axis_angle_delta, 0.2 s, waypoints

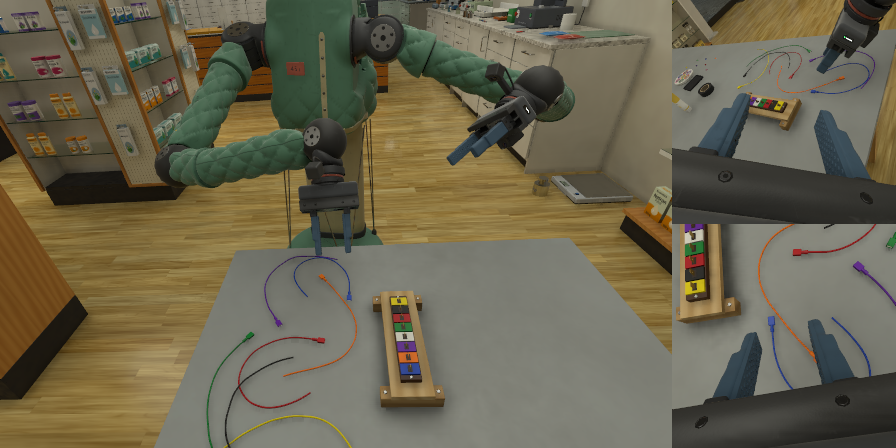R 856 203 890, 62 14 -77, 21 -98 -1, 44. L 743 436 1034, 66 -67 -35, -72 -42 -55, 60. Camera 1369 328 1300, -81 -18 -56, -17 98 -7

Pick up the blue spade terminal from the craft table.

right position: 1.5 1.9 -1.6; rotation: -0.09 0.17 -0.98 3.1
left position: 2.4 -2.9 -0.2; rotation: 0.31 -0.55 -0.77 7.8
